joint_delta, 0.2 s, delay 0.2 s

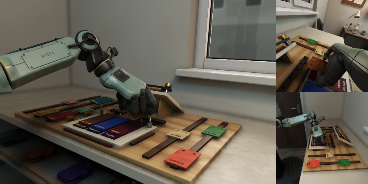R joints 27 1 106 -34 -82 86, 484 -323 71, 35 -12 -93, -31 -95 1, 30, tips 22 22 131, 22 88 131, 8 54 78, -13 51 69. Torso joints 701. Camera -167 -533 277, 93 31 -20, 32 -95 3

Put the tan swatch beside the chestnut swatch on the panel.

R360479523455418604485t500504499i501496498m500499501r500500501
